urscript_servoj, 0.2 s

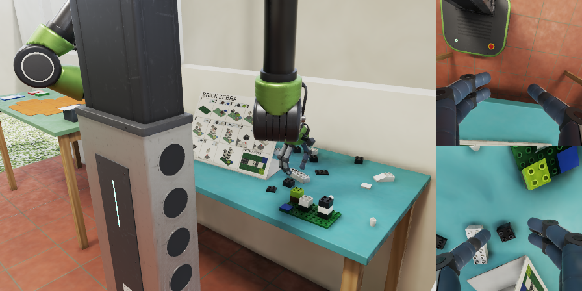R joints -31 0 87 -33 -63 -122, 465 -47 87, -1 0 -100, -95 30 1, 50, tips 0 -34 146, 12 33 147, -12 33 146. L joints -21 -50 127 -36 -96 -62, 131 270 137, -1 0 -100, -8 100 0, 50, tips 0 34 145, 12 -33 146, -12 -33 146. Torso joints 762. Base. Camera -503 -606 581, 68 64 -35, 68 -73 -2
servoj([-0.5494, -0.0059, 1.5186, -0.5727, -1.0970, -2.1326]) # right
rq_move(154) # right
set_thumb([0.000, -0.034, 0.146]) # right
set_index([0.012, 0.033, 0.147]) # right
set_middle([-0.012, 0.033, 0.146]) # right
servoj([-0.3650, -0.8742, 2.2172, -0.6237, -1.6704, -1.0894]) # left
rq_move(155) # left
set_thumb([0.000, 0.034, 0.145]) # left
set_index([0.012, -0.033, 0.146]) # left
set_middle([-0.012, -0.033, 0.146]) # left
set_torso([0.762])
set_base([0.000, 0.000, 0.0000])

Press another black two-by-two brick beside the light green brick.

servoj([-0.5549, 0.0516, 1.3852, -0.4855, -0.8997, -2.3283]) # right
rq_move(155) # right
set_thumb([0.000, -0.034, 0.145]) # right
set_index([0.012, -0.033, 0.147]) # left
set_middle([-0.012, -0.033, 0.147]) # left
